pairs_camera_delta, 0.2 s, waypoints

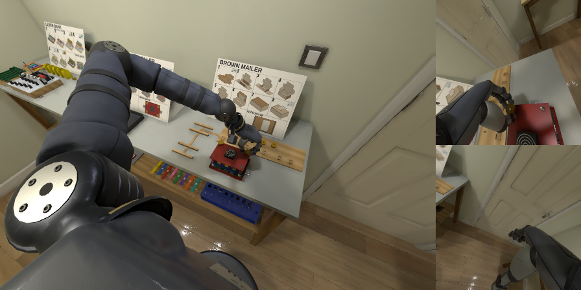R 545 276 151, 0 64 77, 62 -60 50, 96, tips 15 -12 123, 21 106 124, 4 106 125, -13 107 122, -28 104 102. L 120 26 668, -3 64 77, -100 0 -4, 15, tips 15 -32 124, 24 -63 125, 5 -63 125, -10 -41 57, -22 -41 51. Base. Head 38 50. Camera 623, 0 -64 -77

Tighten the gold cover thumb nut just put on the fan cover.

R: position x=+0 y=+0 z=+0 | L: position x=+1 y=-1 z=+0 rotation rx=+0.0 ry=+8.8 rz=+10.7 grip=-15 thumb thumb_x=+2 thumb_y=-26 thumb_z=-10 index index_x=-2 index_y=+13 index_z=-5 middle middle_x=+1 middle_y=+11 middle_z=-5 ring ring_x=-1 ring_y=-1 ring_z=-1 little little_x=+0 little_y=+0 little_z=+0 | base forward=+0 left=+0 turn_left=+0.0 | head pan=-0.2 tilt=+0.0
